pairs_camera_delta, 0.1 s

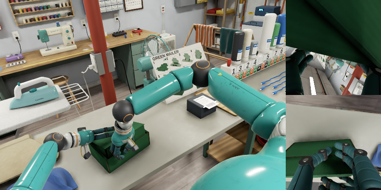R -78 228 799, -7 75 66, -76 39 -52, 5, tips 0 -12 146, 12 11 147, -12 11 147. L -163 174 896, 64 2 77, -73 32 60, 99, tips 0 58 145, 12 -58 147, -12 -58 146. Base. Camera 674, -9 -86 -49

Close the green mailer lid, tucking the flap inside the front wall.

R: position x=+10 y=-9 z=-21 grip=+1 thumb thumb_x=+0 thumb_y=+0 thumb_z=+0 index index_x=+0 index_y=+0 index_z=+0 middle middle_x=+0 middle_y=+0 middle_z=+0 | L: position x=+0 y=+0 z=+0 rotation rx=+0.1 ry=+0.0 rz=+0.3 grip=+1 thumb thumb_x=+0 thumb_y=+0 thumb_z=+0 index index_x=+0 index_y=+1 index_z=-1 middle middle_x=+0 middle_y=+0 middle_z=+0 | base forward=+0 left=+0 turn_left=+0.0
